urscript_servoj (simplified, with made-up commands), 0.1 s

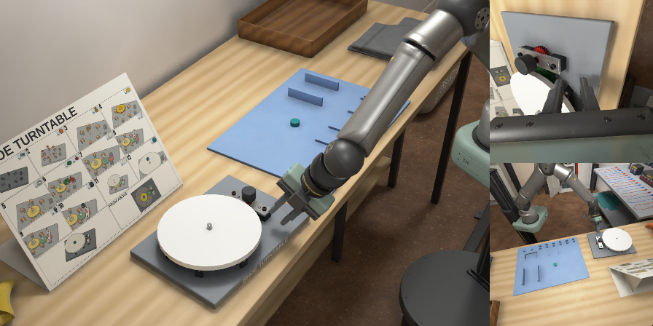R joints -4 42 2 92 -52 38 15, 680 -42 66, 35 -44 -83, -40 73 -55, 24. Torso joints 466. Base. Camera 1254 827 1003, -39 -69 -61, -87 50 -1
servoj([-0.0751, 0.7284, 0.0324, 1.6133, -0.9108, 0.6641, 0.2621])
rq_move(200)
set_torso([0.466])
set_base([0.000, 0.000, 0.0000])

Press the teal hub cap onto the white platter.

servoj([0.1970, 0.7098, 0.2423, 1.5947, -0.6289, 0.7291, -0.0714])
set_base([0.000, 0.000, 0.0001])
